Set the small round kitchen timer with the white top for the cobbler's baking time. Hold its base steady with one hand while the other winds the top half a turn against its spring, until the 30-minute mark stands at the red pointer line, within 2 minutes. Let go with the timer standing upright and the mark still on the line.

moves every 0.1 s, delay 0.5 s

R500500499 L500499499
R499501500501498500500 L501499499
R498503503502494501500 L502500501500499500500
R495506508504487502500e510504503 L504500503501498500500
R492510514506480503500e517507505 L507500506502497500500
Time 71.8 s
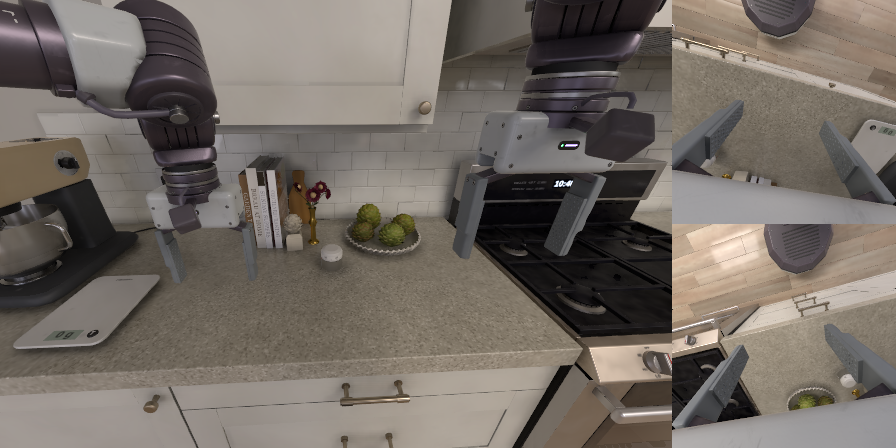C527 R551543316500600500400500493104e577481260 L452568334500600500400500493104e424493277

R488515520510471504500e526513512 L510500509502496499500
R485520525513462504500e534521522 L512500512502494499500
R484523530516457503500e536528529 L514500514502493499500
R483524532519454501500e534531530 L516500516503493499500
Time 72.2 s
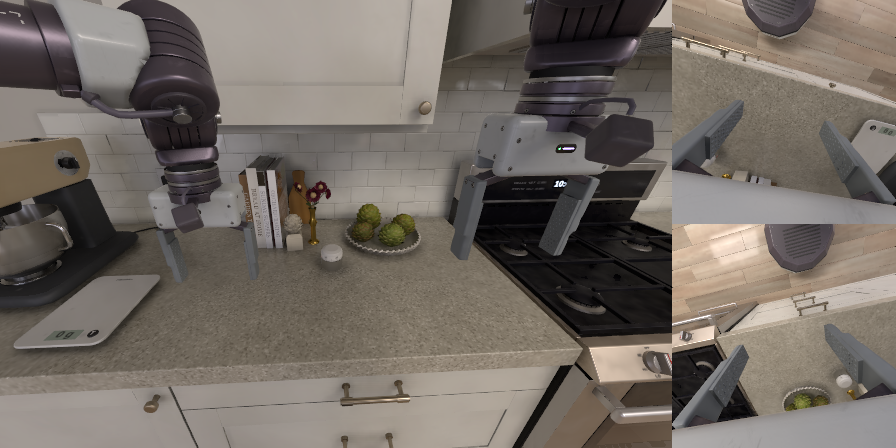C527 R550544317499600502401499487104e578482260 L452568334500600500400500492104e425493277

R482524533522453498500e529531528 L516501516503493499500
R480523532524453496500e525532527 L515500515503493499500
R480522532526453494500 L515500514503493499500
R481522532527455491500 L515500515503493498500
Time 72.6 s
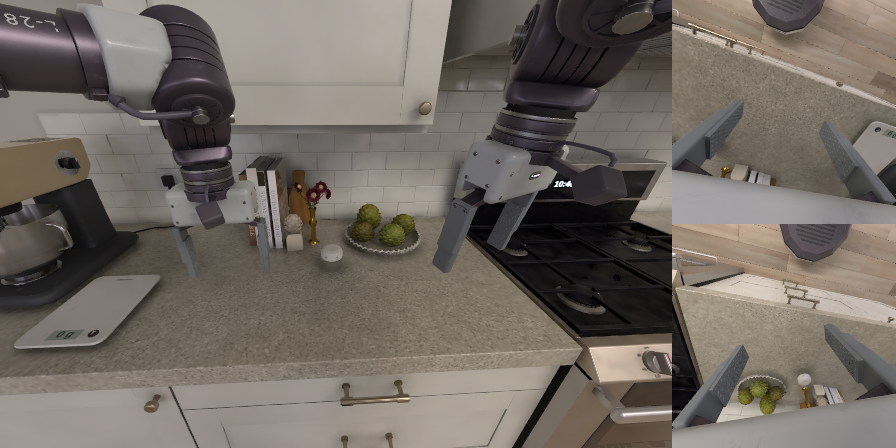C527 R544552327490599514418500443104e588487265 L457568339501600503401501484104e427494280

R481522533529457489500 L515500516503493498500
R481523533530459487500 L514500516503493498500
R481523533531460484500e506522520 L515500516503493499500
R481523533533462482500e503522521 L515500515503493499500
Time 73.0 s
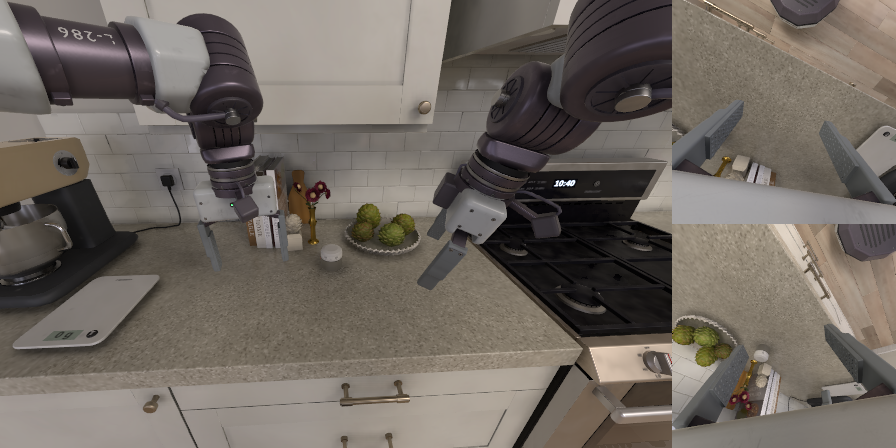C527 R536562341477591533471526408104e600499276 L463568346502600506403503474104e433496284

R481523534535464480500e502525523 L515500515503493498500
R481523534536466479500e501530525 L515500515503493498500
R480522534536469477500 L514501515503493498500
R481522533536473477500 L514500515503493498500
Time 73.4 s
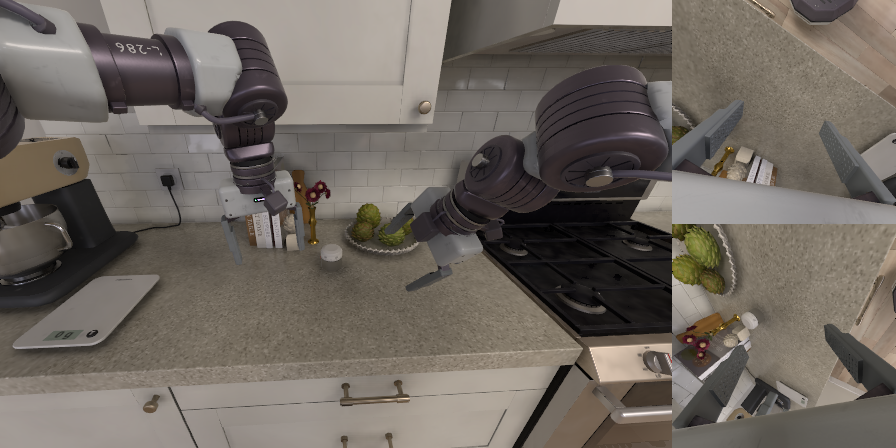C527 R528571355464579551532561428104e605509284 L469568353503599511407507465104e439498288

R482520531534477477500 L513500514502494498500
R484518528531481479500 L512500512502495498500
R486516524527485481500e496539521 L510500509502495499500
R488514521524488484500e494534518 L508499507502496499500
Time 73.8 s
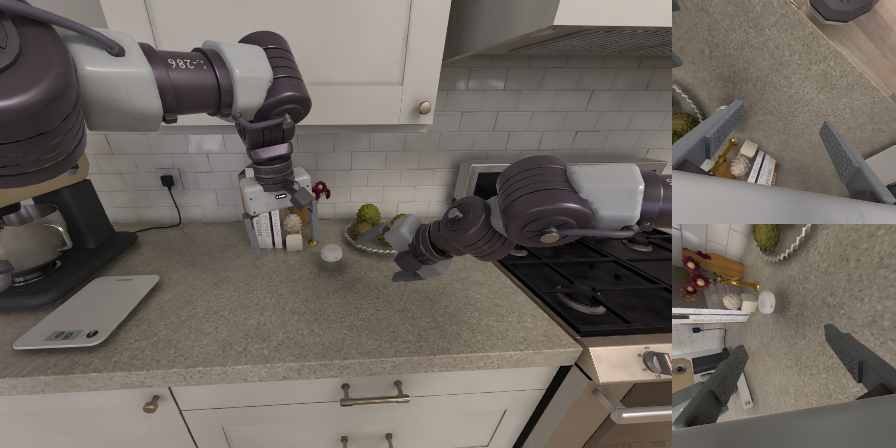C527 R520581369454561565574567489104e606519293 L476569360503599515411510456104e446501292

R489511517520491486500e493525514 L506499505502497499500
R491508513516493489500 L504500504501497499500
R493505509512495492500 L502500503501498499500
R495503506508497495500 L502500501
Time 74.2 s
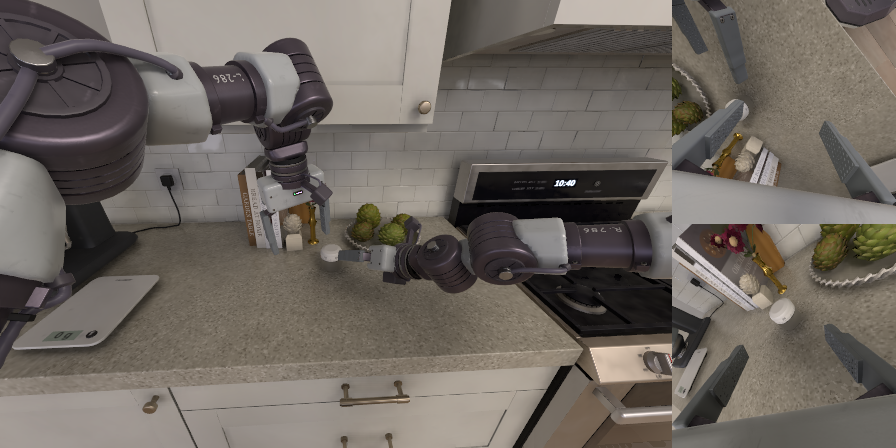C527 R513590381448543574585534540104e604532302 L482569366505598518415513448104e453505295

R497502503504499497500 L501500499
R498500500
hold
L498500498500499500500
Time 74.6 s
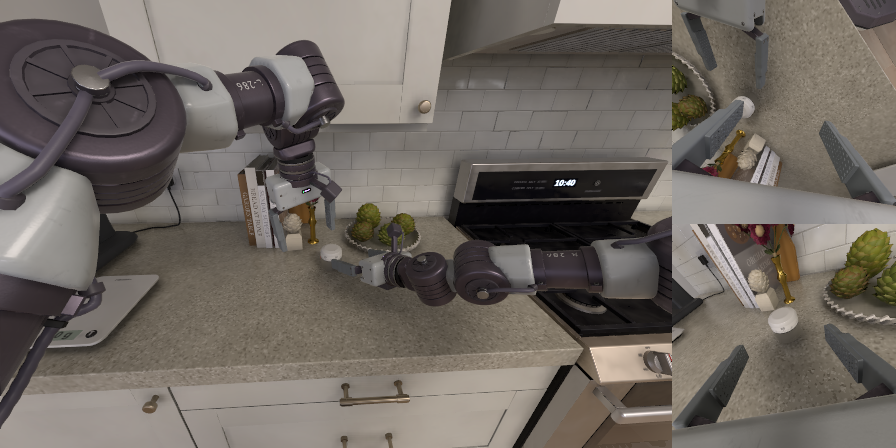C527 R509594388445533577583506556104e602543308 L484569370505598520418515444104e458508297

hold
L499500498
hold
hold
R498498498 L498499496
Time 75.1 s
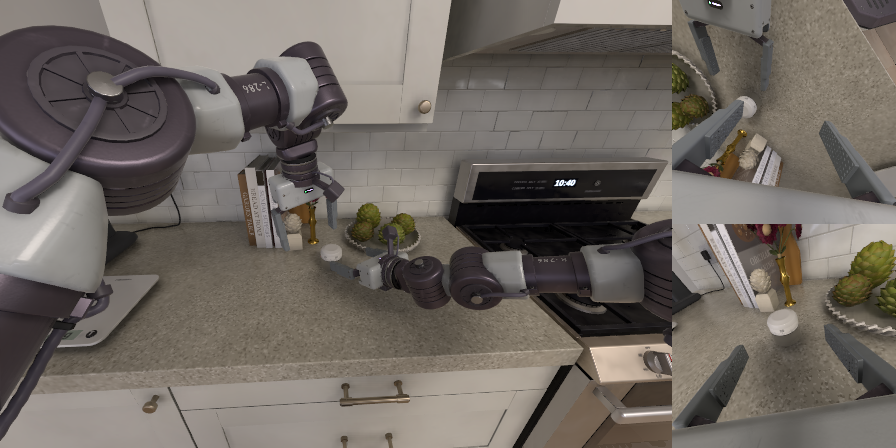C527 R508595390445531578582500557104e601545309 L485569370505598520418516444104e459509298

L497499495
hold
R499499498
hold
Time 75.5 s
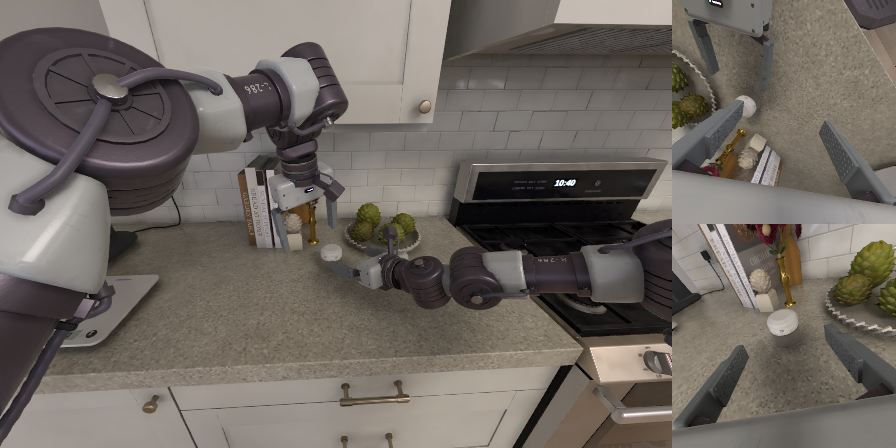C527 R508595390445531578582500557104e600545309 L485569370505598520419515444104e460509298

hold
R496503504 L499500498
R491508511
R484518519
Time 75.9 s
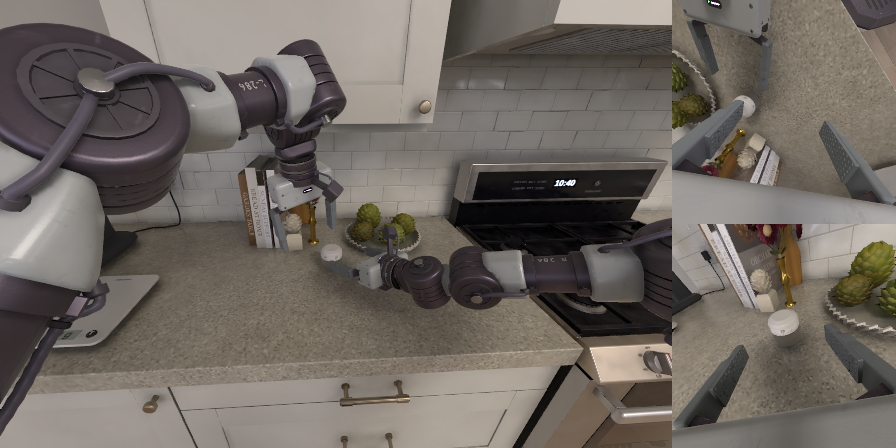C527 R508595390445531578582500557104e601545310 L485568370505598520419516444104e459508297

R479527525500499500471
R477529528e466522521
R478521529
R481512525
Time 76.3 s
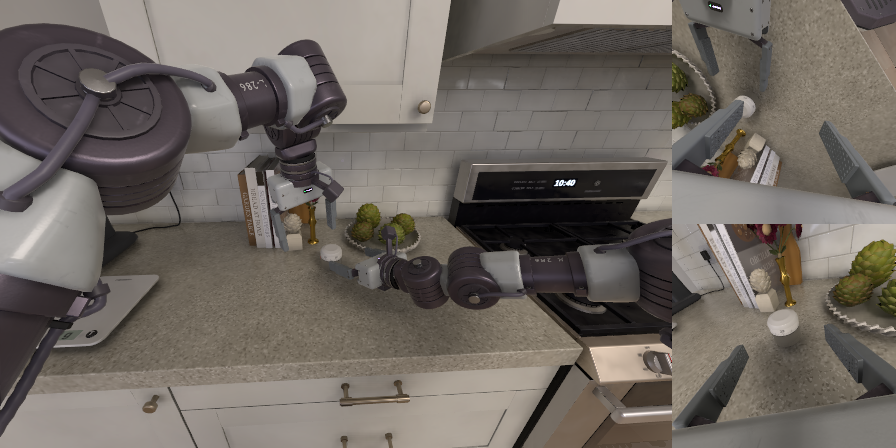C527 R507596391445531578582500557104e600546310 L485568370505598520419515444104e459508298

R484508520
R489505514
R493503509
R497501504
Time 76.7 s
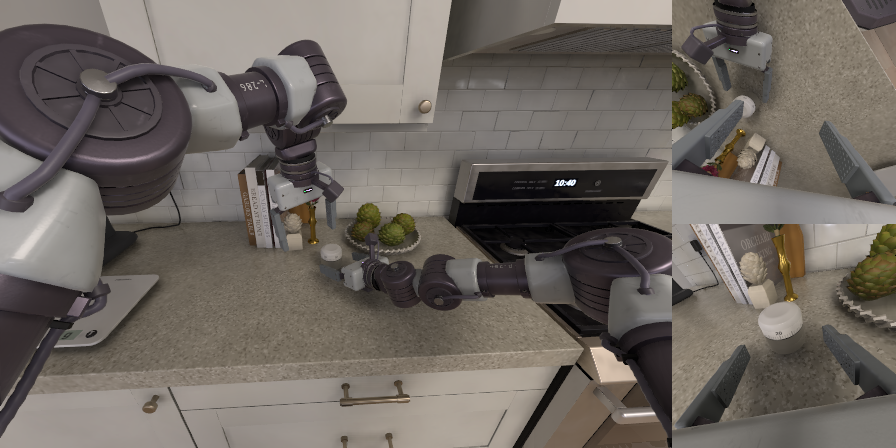C527 R498606402445531577581500558095e589553317 L485569370505598520419515444104e459508297

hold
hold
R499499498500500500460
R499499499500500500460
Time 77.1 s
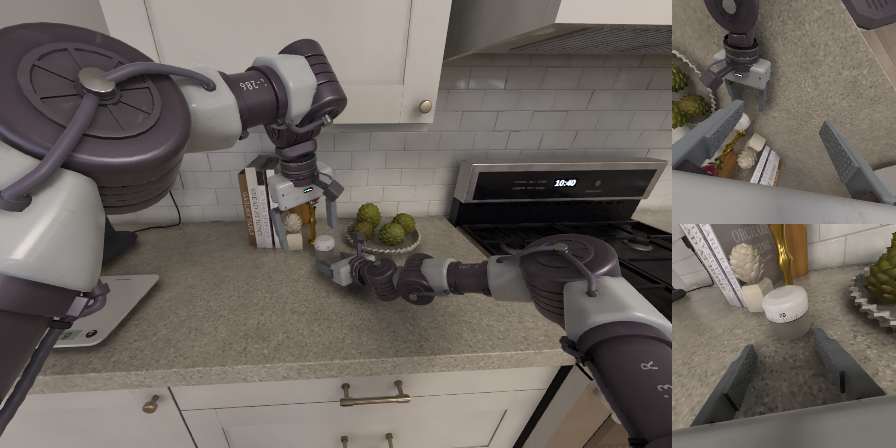C527 R493610410445531577581500558075e580557321 L485568369505598520419515444104e459508297

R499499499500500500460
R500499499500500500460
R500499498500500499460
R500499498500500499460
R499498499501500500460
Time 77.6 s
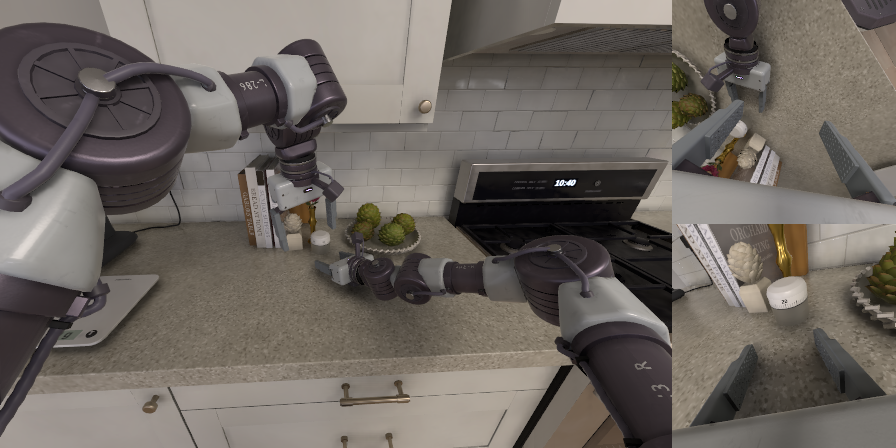C527 R492610411445531577581500558075e578558322 L485568369505598520419515444104e459508297

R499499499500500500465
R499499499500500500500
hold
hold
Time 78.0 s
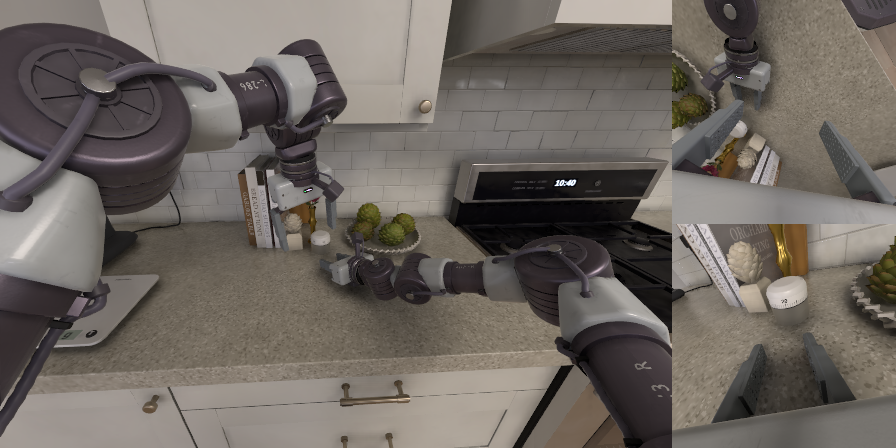C527 R492610411445531577581500558044e578558322 L485568369505598520419515444104e459508297

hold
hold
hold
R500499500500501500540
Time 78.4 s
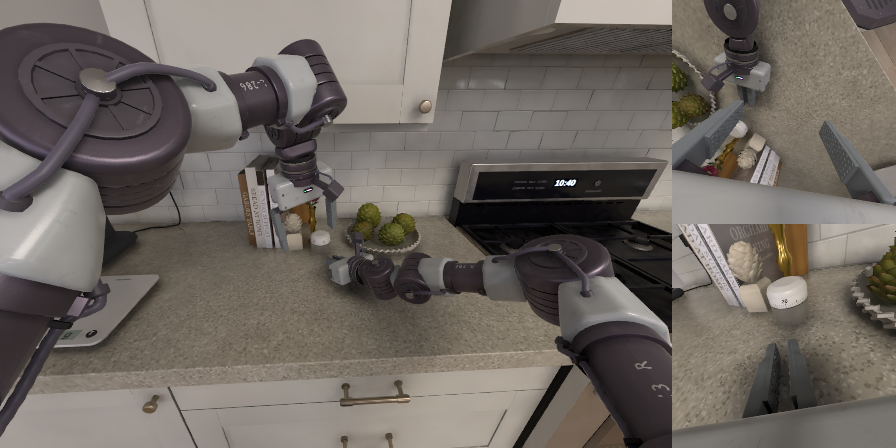C527 R492610411445531577581500558008e578558322 L485568369505598520419515444104e459508297

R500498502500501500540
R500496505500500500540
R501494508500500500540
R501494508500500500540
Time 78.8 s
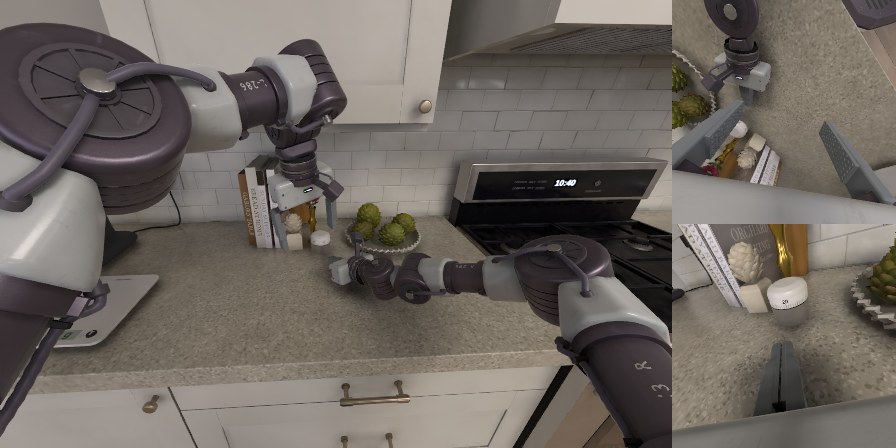C527 R492610411445531577581500558000e578558322 L485568369505598520419515444104e459508297

R501494508500500500540
R500495507500500500540
R500495507501501500540
R500497504500500500540
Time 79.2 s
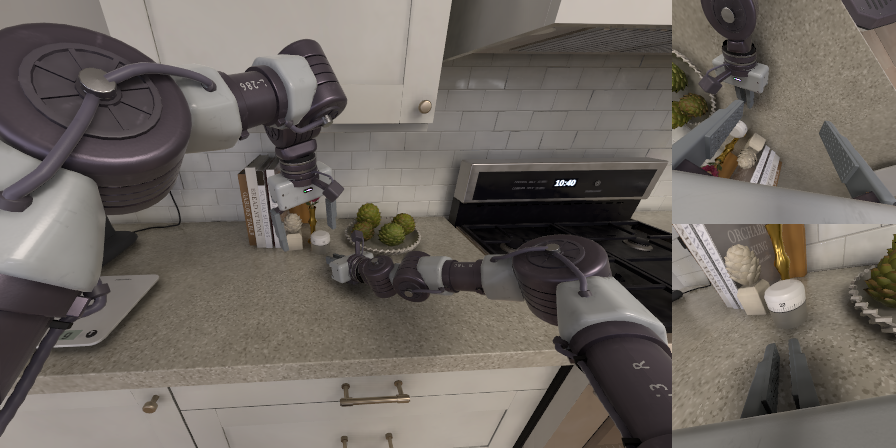C527 R492609413445531578582500558018e577558322 L485568369505598520419515444104e459508297

R500497502500500500540
hold
hold
hold
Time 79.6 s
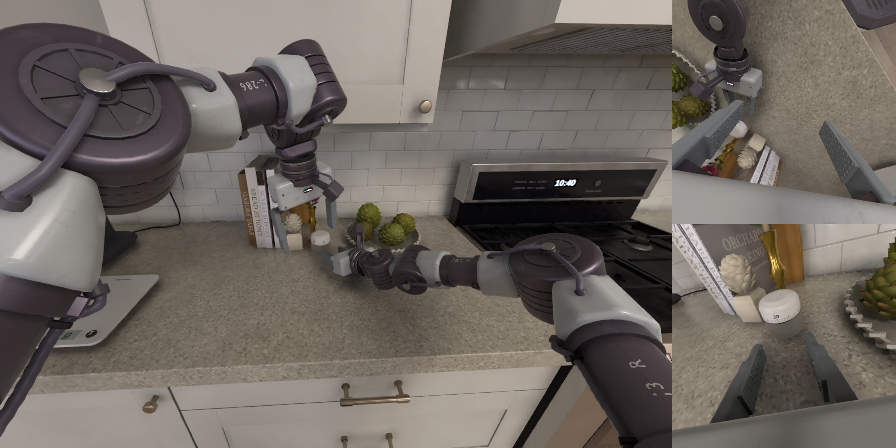C527 R493607417445531578582500558054e576558322 L485568369505598520419515444104e459508297

hold
R497500503
R493501509
R488501516
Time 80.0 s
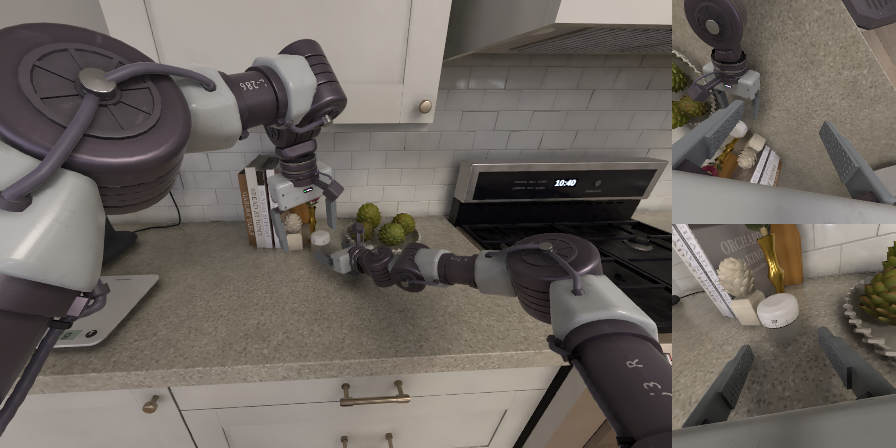C527 R493607418445531578582500557090e575558322 L485568369505598520419515444104e459508297

R484500520500500499476
R484502520
R486503517
R489504513501500500500
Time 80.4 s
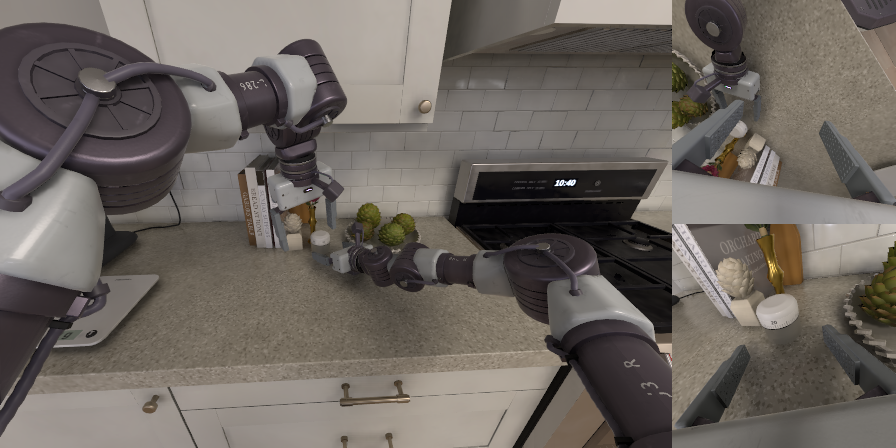C527 R492607419445531578582500557099e574558323 L485568369505598520419515444104e459508297

R492503510
R495502506
R497500503
hold
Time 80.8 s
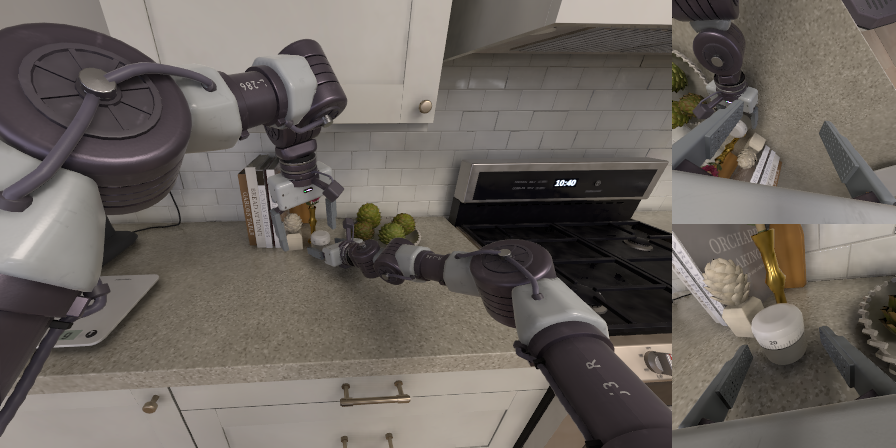C527 R487608427445531578582500557091e564562324 L485568369505598520419515444104e459508297

hold
R500499498500500500460
R500499498500500500460
R500499498500500500460
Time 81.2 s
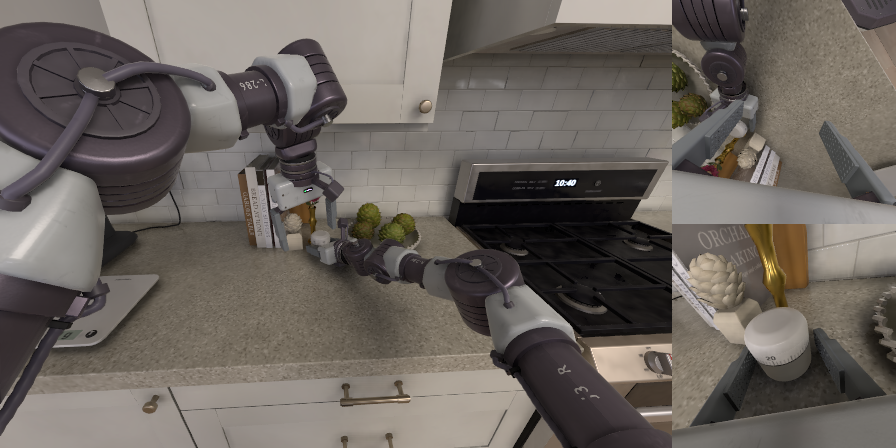C527 R483610432445531578582499558075e556566325 L485568369505598520419515444104e459508297

R500499498500500500460
R500499499500500500460
R500499498500500500490
R500499498500500500490
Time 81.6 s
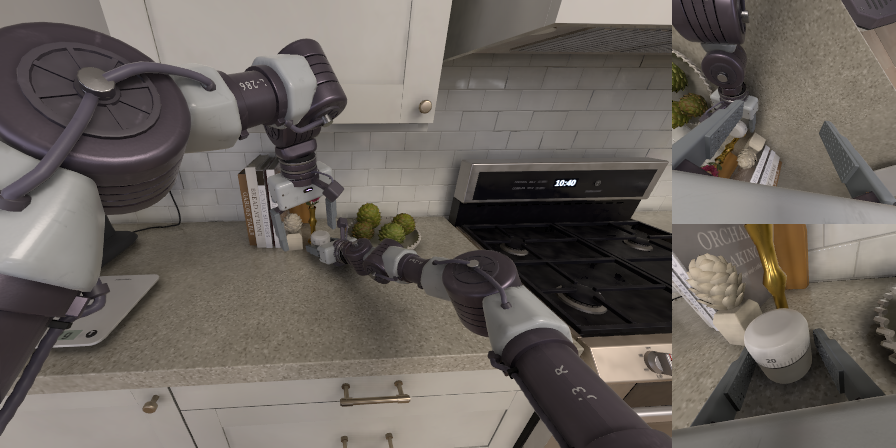C527 R483610432445531578582500558071e555567325 L485568369505598520419515444104e459508297

R500499498500500500490
hold
hold
hold
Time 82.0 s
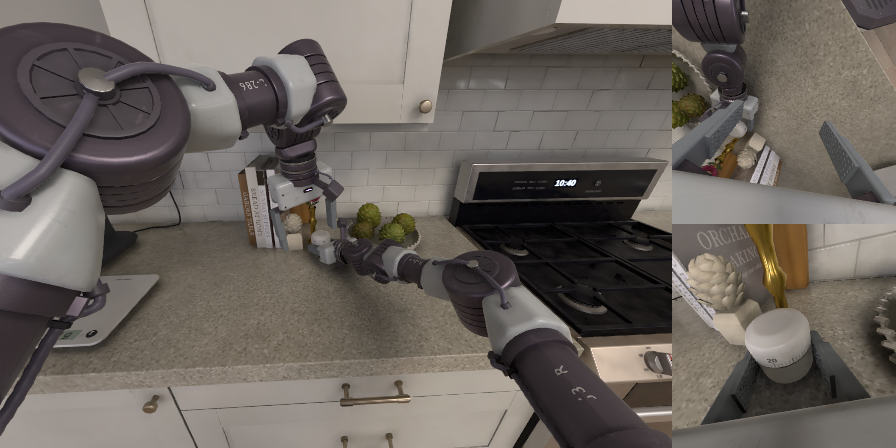C527 R483610432445531578582500558061e555567325 L485568369505598520419515444104e459508297

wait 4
R501499498
hold
hold
hold
R500495493
R499492487
R499490477e515484499
R498491467
R498493456
R497495448
R497496444
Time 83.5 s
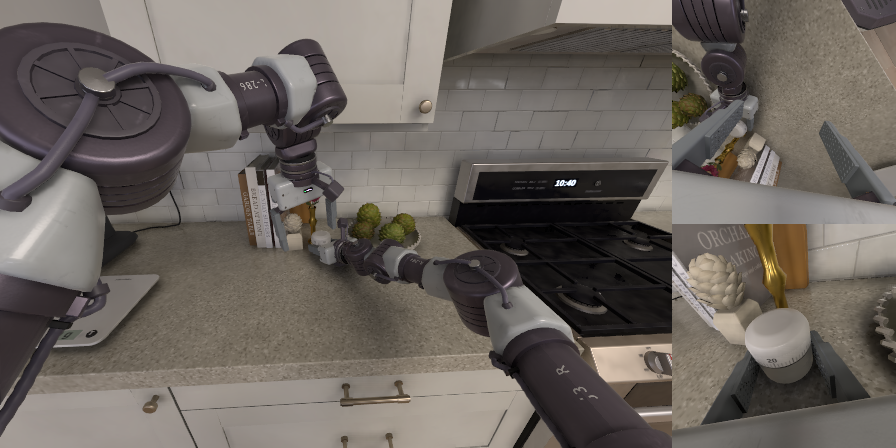C527 R483610431445531578582500558061e556566325 L485568369505598520419515444104e459508297

R497497444e521490494 L500501498
R496498444e515491495 L500508497498500500500
R496499444e514493495 L499517496496500501500
R497501448e509499497 L498527496493500502500
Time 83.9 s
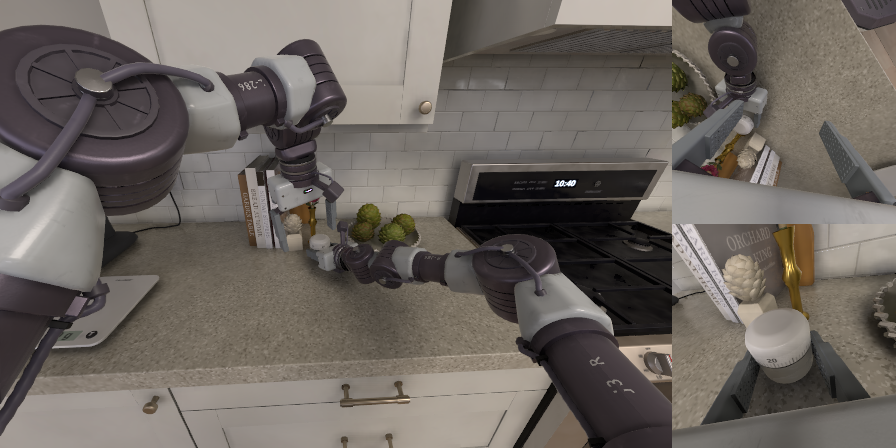C527 R483607419446531578582500557061e566559324 L485569369505598520419515444104e459509297

R497502454e507501498 L499533495491500502500
R497503463e504503499 L500535495491500502500
R497504471e501505500 L499533494491500502500
R498505480 L499523495494500502500
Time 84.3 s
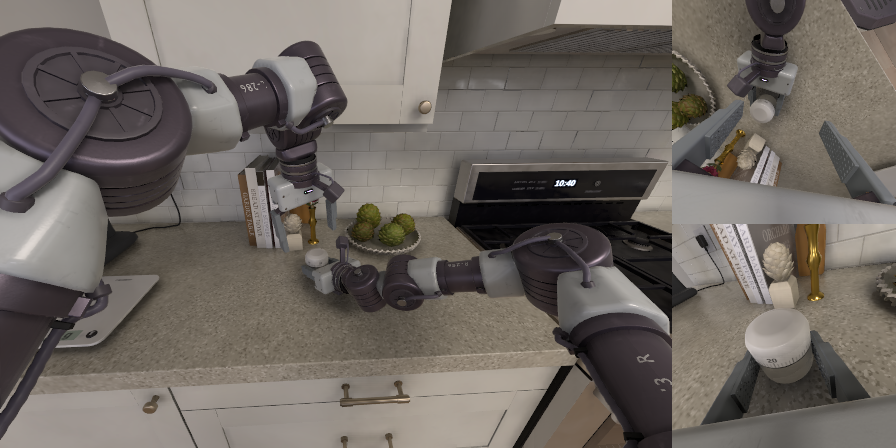C527 R483606396446531578582500557061e577553322 L485570369505598519419515444104e459509298

R498506487 L499514496496500501500
R499505493 L498507496
hold
hold
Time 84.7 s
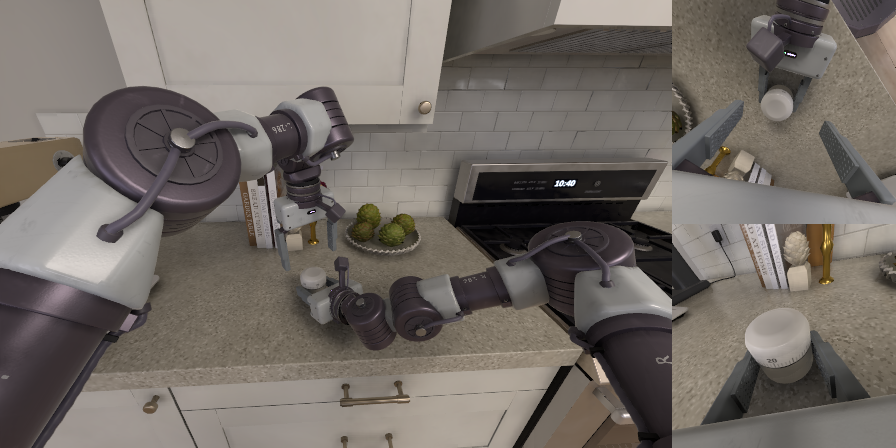C527 R482607377445531578582500558061e580552320 L485583368502600507418506442104e465517302

hold
hold
hold
R498499499
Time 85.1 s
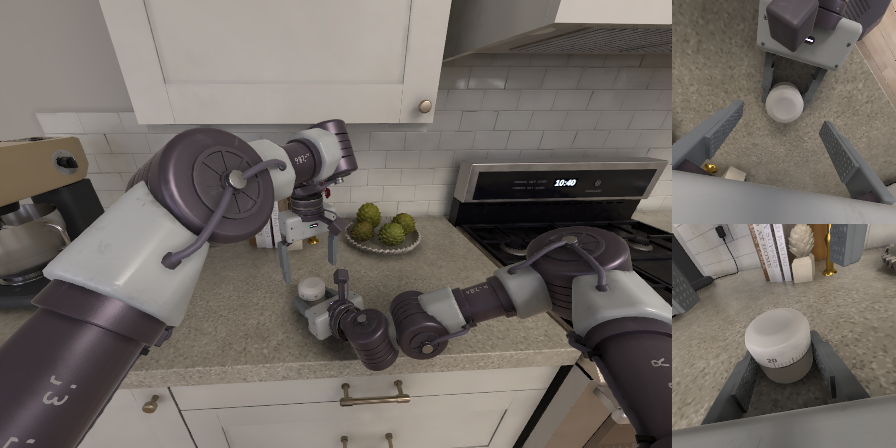C527 R482610371445531578582500558061e580554321 L485590367500600500418500442104e470522304

hold
R498499499
hold
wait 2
L499507498
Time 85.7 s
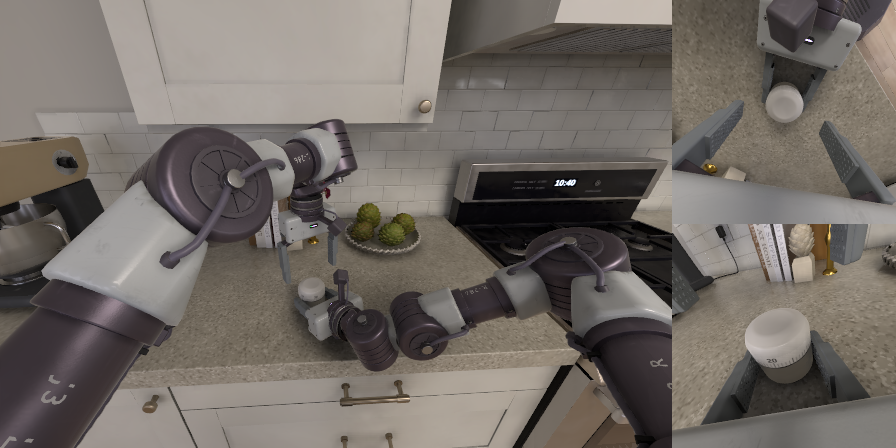C527 R482610371445531578582500558061e580555321 L485590368500600500418500442104e470522305

L498515498500500500469e494506506
L497522498
L497524498
L498523498
L499519498
L499512497
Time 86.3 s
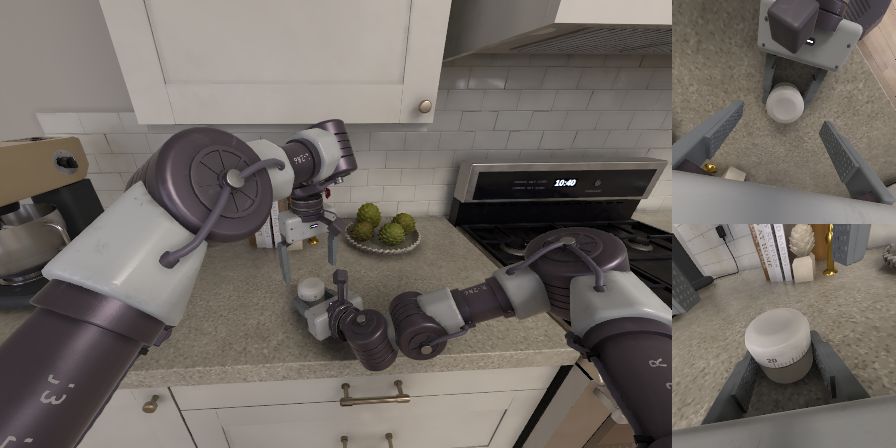C527 R482610371445531578582500558061e580555321 L485590368501600500418501442104e469523305

L499507497
hold
L499501498
hold
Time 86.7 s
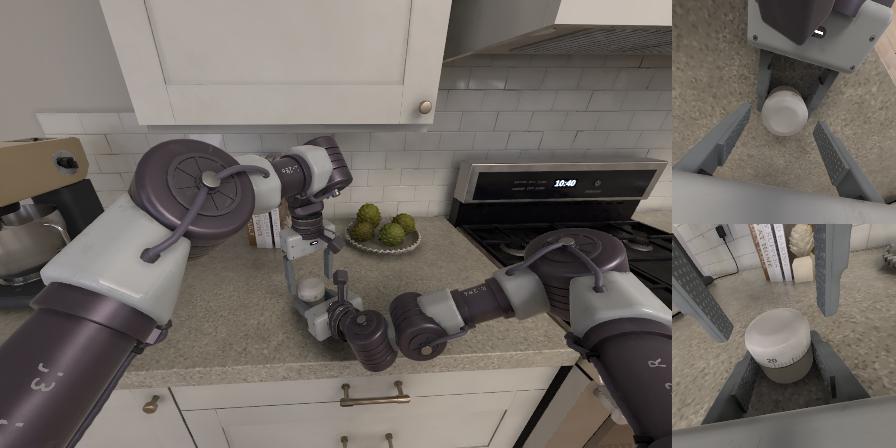C527 R482610371445531578582500558061e580555321 L485600368500600500418500442079e464526308

L499500497500501501460
L499500497500501501460
L500499498500500500460
L499499498500500499460
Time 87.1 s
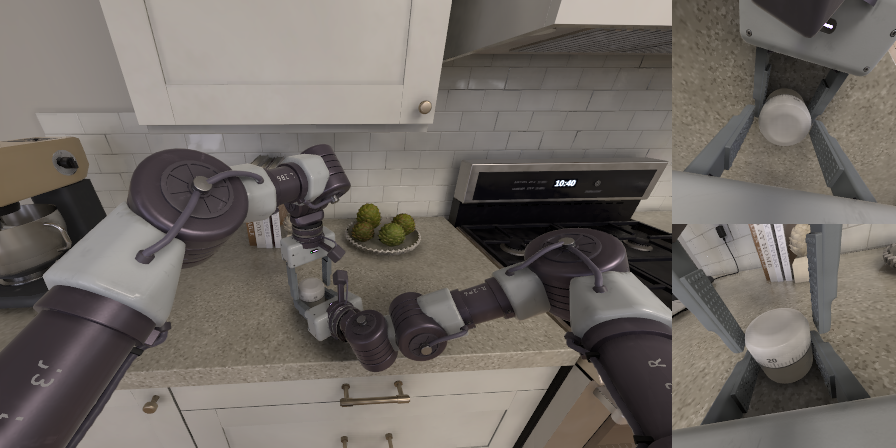C527 R482610371445531578582500558061e580555321 L485604368500600500418500442073e462528309

L499499498500500500490
L499499497501500500490
L500499497501500500490
hold
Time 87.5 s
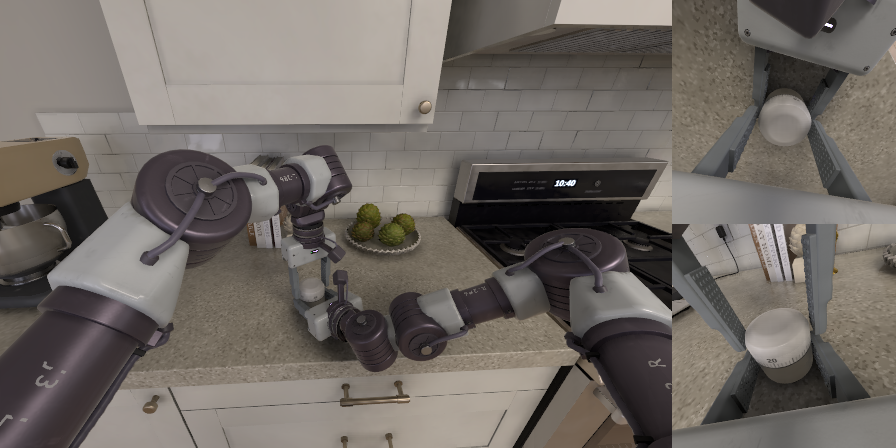C527 R482610371445531578582500558061e580555321 L484604368499600500418499443063e463529309

hold
hold
hold
L499499498500507499500
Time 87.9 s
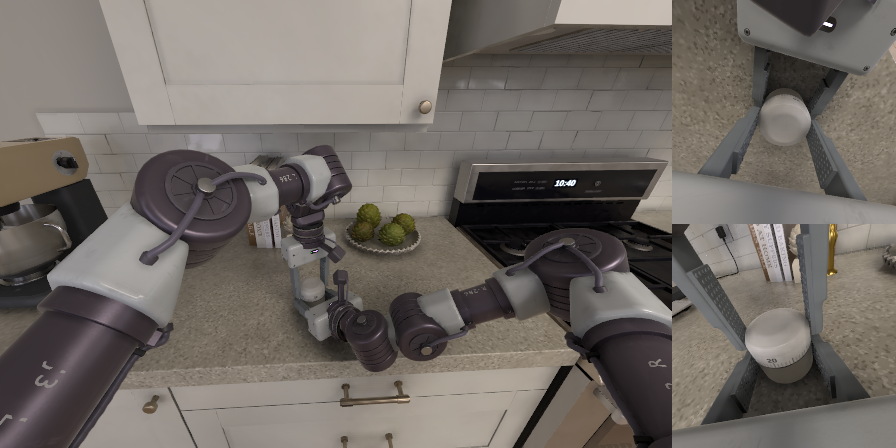C527 R482610371445531578582500558061e580555321 L484604368499600500418500443061e463529309

L499499498500517499500
L499499498500532500500
L499499498500545500500
L500499498500552500500
L499499498500555500500
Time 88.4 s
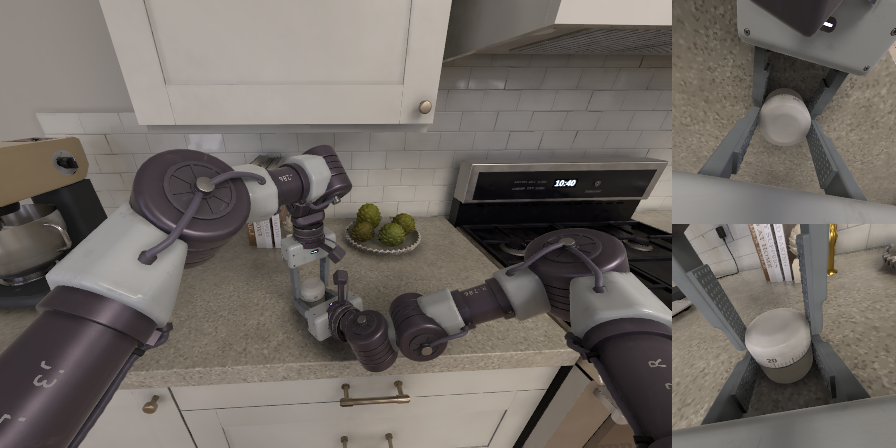C527 R482610371445531578582500557061e580555321 L484604368499600500418499443061e462528309

L499499497500556500500e501498499
L499499498500557500500e501502500
L499500498500557500500e502503501
L499499498500557500500e502503501
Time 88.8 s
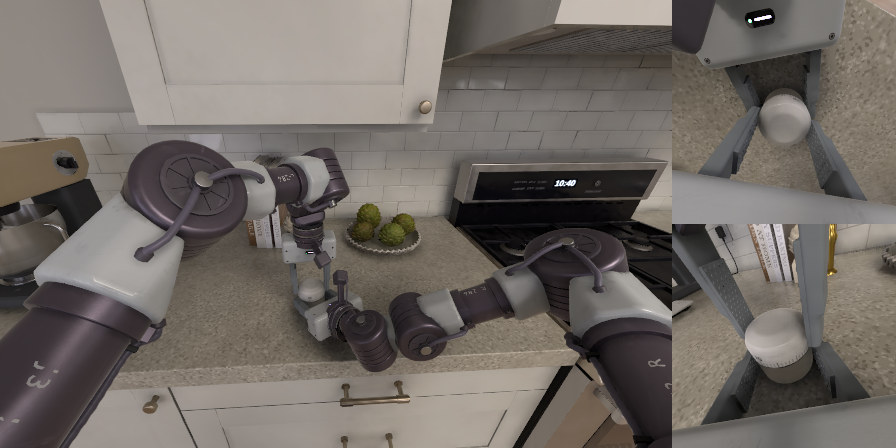C527 R482610371446531578582500557061e580555321 L485604368500600500400500491061e462526308

L498499498500557500500e503503501
L498499498500556500500e503504501
L498499498500557500500e504504501
L498499499500555500500e504504501
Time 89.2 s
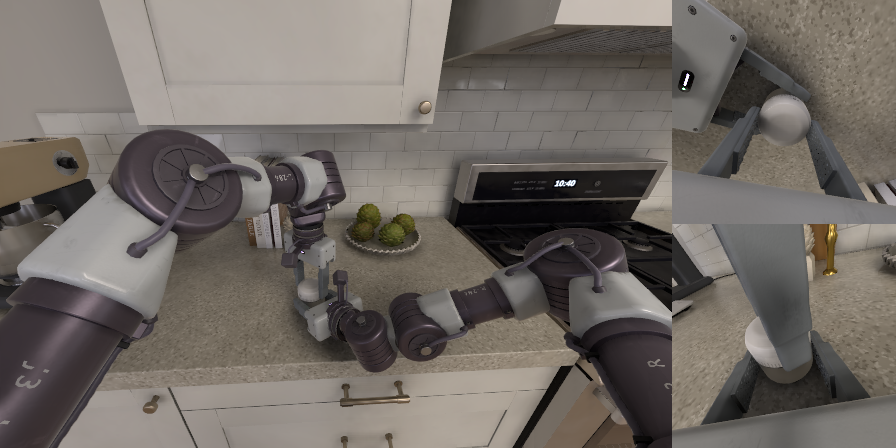C527 R482610371446531578582500557061e580555321 L485604368500600500425500566061e461524307

L498499499500553500500e504503501
L498499499501548501500e504503501
L498499499501540501500
L499499498501531500500e504503502
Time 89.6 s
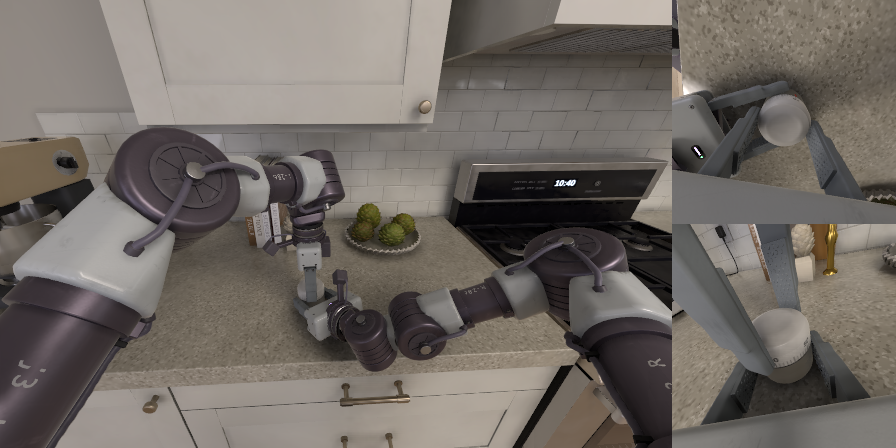C527 R482610371446531578582500557061e580555321 L485604367500600500497500600061e461523307

L499499499500521500500
L499499499500513500500
L498499499501507501500
hold
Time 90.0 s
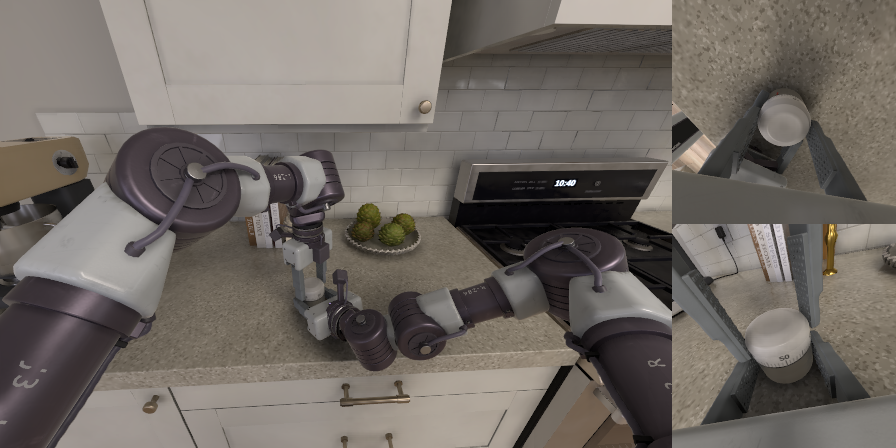C527 R482610371446531578582500557061e580555321 L485604367500600500564500576061e461523307

hold
L499499499500500500513
hold
hold
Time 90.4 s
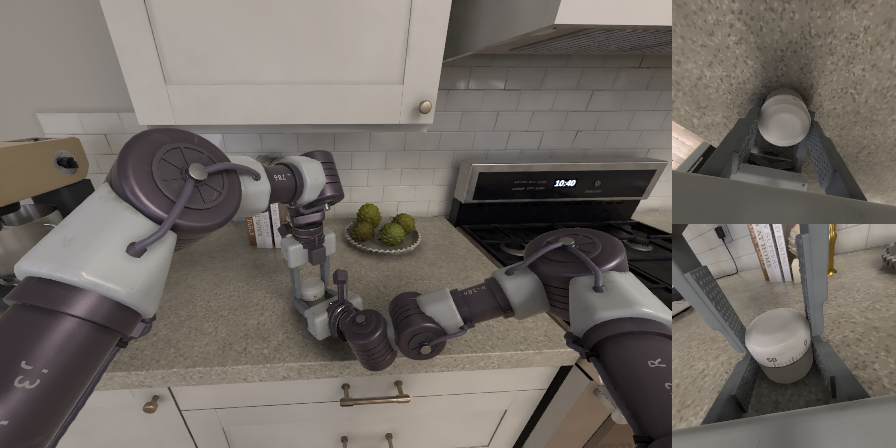C527 R482610372446531578582500557061e580555321 L485604367500600499583500556061e461523307

L499500498
L499499498
L499493498
L499484498
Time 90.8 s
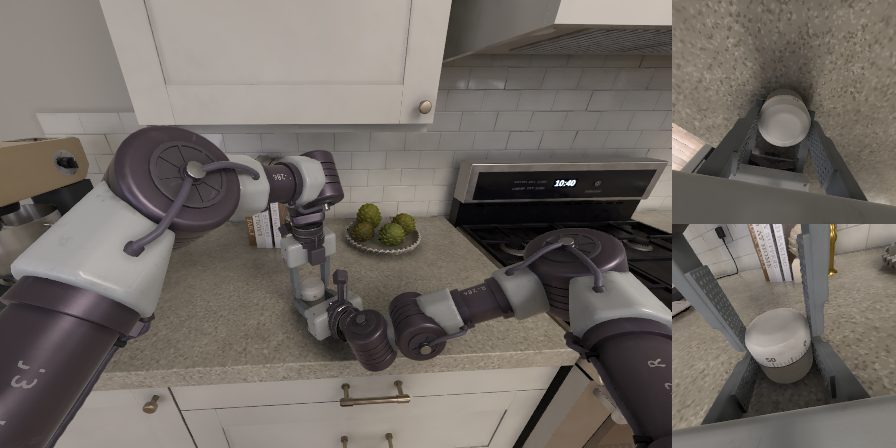C527 R482610371445531578582500557061e580555321 L485604368500600500584500555064e461523307

L499471497
R499499500 L499461495500500500530
R500496503 L498453492
R500492509 L497452488
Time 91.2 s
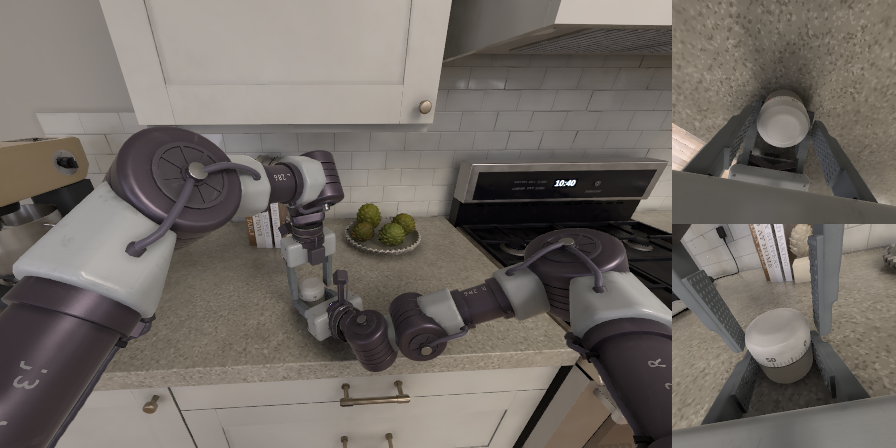C527 R482610371445531578582500558061e580555321 L485604368500600500584500555074e461523307

R500491518 L495454482
R501492527 L494459479e503480484
R501493537 L494469480e502486488
R501494545 L495481485
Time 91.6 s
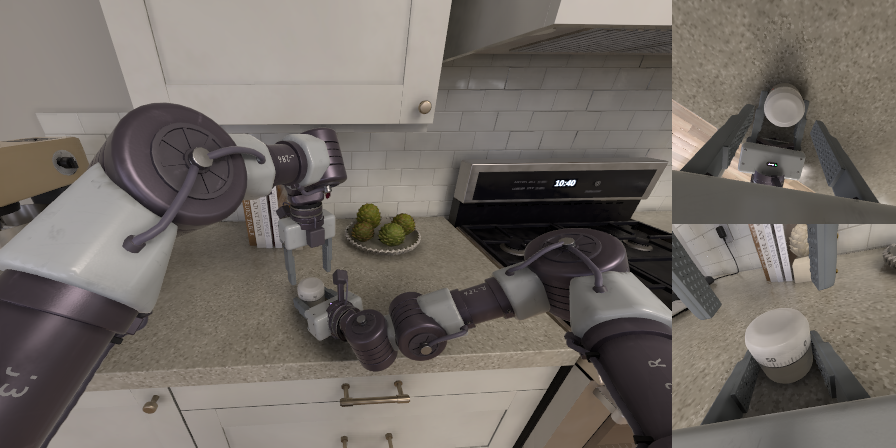C527 R482610371445531578582500558061e580555321 L484591367500600500583500555079e464518303

R502497549e488503504 L497493492
R503498550e484504505 L498498497
R503498549
R503499547
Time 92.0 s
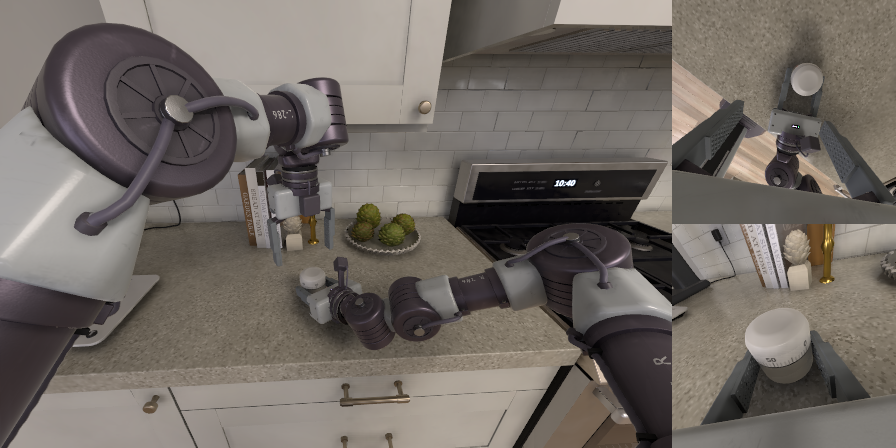C527 R482607381445531578582500558061e580553321 L483573360500600500584500555104e466508296

R502500543
R502501538 L499500497
R501502532
R501502524
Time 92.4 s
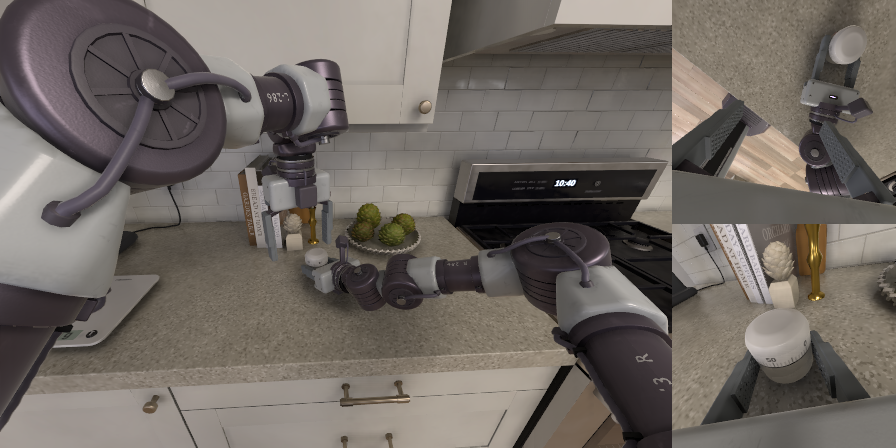C527 R483606402445531577582500558061e575553322 L482569358500600500583500555104e466505293

R500505515
R500505509
R500504503
hold
